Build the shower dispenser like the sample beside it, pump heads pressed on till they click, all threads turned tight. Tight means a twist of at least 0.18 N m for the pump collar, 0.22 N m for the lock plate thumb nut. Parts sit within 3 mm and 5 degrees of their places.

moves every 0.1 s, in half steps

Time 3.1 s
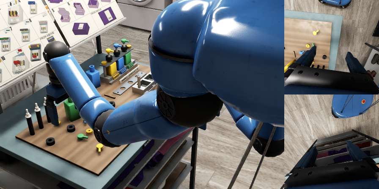C532 R561704525500600500438500421094e592670456 L436673497500600500438500421094e481639436

hold
B501498500
B503493500
B506486500
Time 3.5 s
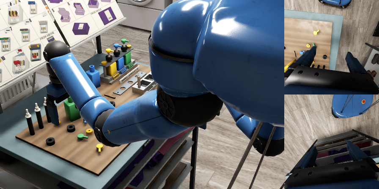C532 R561703527500600500438500421094e592670457 L437673498500600500438500421094e481639437

B509479500
B512473500
B514467500
B516461500
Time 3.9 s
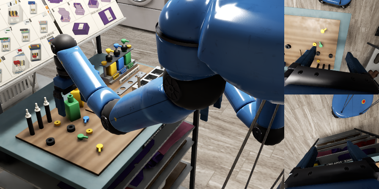C532 R565704541500600500438500421094e595670469 L440673512500600500438500421094e484639449

B519455500
B521451500
B523447499
B524443499
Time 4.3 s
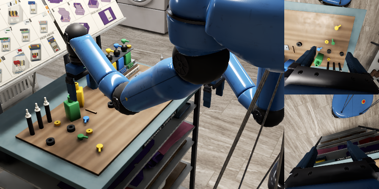C532 R571704564500600500438500421094e601670491 L447673536500600500438500421094e490639471

B526440500
L501500503 B527438500
B527436500
B527435500
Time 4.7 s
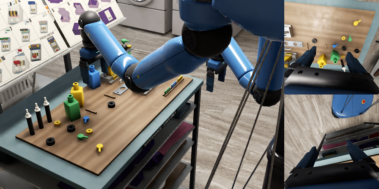C532 R579704594500600500438500421094e609670520 L454673565500600500438500421094e498639500

B528435500
B528435499
B527437499
B526438500
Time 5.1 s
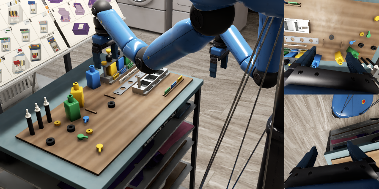C532 R587704624500600500438500421094e617670550 L463673596500600500438500421094e506639530

B525441500
B524444500
B522449500
B520453500
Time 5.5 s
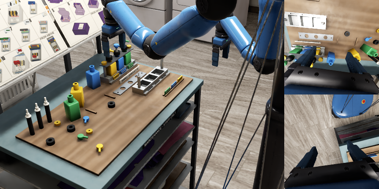C532 R594704649500600500438500421094e624670576 L470674621500600500438500421094e513639556

B518458500
B516463500
B513469500
B510476500
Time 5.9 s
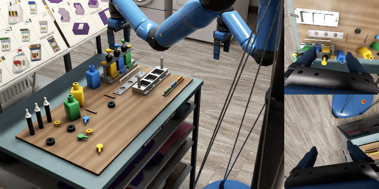C532 R599704665500600500438500421094e629670594 L474674638500600500438500421094e518639574

B508482500
B505488500
hold
hold
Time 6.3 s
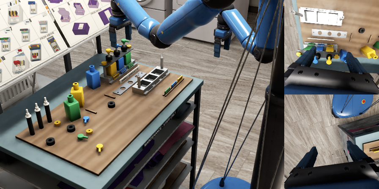C532 R600704670500600500438500421094e630670600 L475674642500600500438500421094e520639580

hold
hold
hold
hold
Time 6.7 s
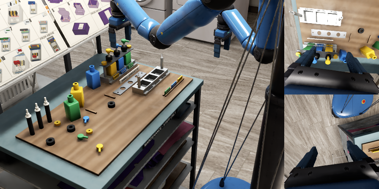C532 R600704669500600500438500421094e630670599 L475673641500600500438500421094e519639579

L484496499506502506468
L461496489515504513500
L435522480522508522500
L414552473528510530500
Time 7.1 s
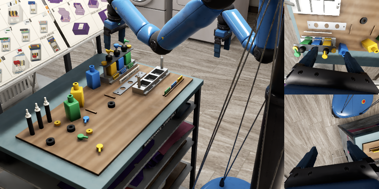C532 R600704669500600500438500421094e630670600 L465677639488598513435502424076e519644575

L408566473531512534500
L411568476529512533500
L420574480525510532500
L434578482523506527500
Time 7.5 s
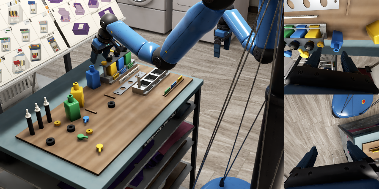C532 R600704669500600500438500421094e630670599 L446692634468589533429501430062e522653561

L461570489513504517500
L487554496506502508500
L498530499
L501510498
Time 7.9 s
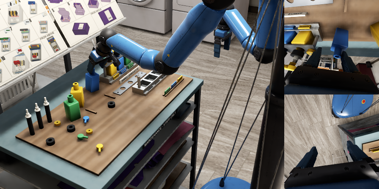C532 R600704669500600500438500421094e630670599 L443702633464585538428500431062e523656557

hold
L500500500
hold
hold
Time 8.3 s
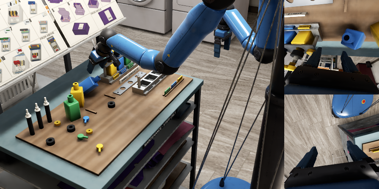C532 R600704669500600500438500421094e630670599 L443702633464585538428500431062e523656557

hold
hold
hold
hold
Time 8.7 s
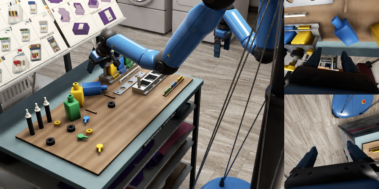C532 R600704669500600500438500421094e630670599 L443702633464585538428500431062e523656557

L499482496488516511500
L497466491473534525508
L494474487456554538500
L493492483440568547500
